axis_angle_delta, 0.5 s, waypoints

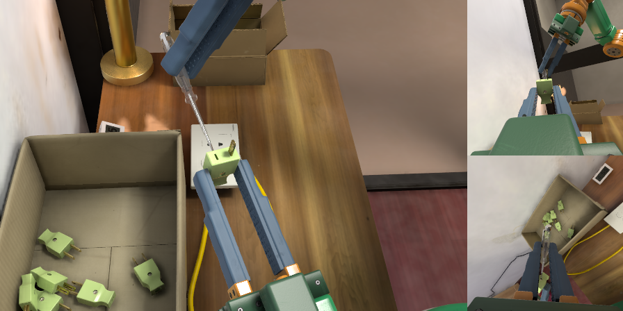R 443 -150 306, 57 24 -78, -63 -48 -61, 12. L 410 -46 262, 31 -90 31, -92 -36 -13, 25. Camera 423 257 642, -4 -66 -75, -100 5 1

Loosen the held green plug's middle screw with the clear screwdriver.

right rotation: -0.61 -0.05 -0.79 0.6; gripper: 0.0
left position: 0.0 0.0 0.0; rotation: 0.32 -0.89 0.32 68.7; gripper: 0.0
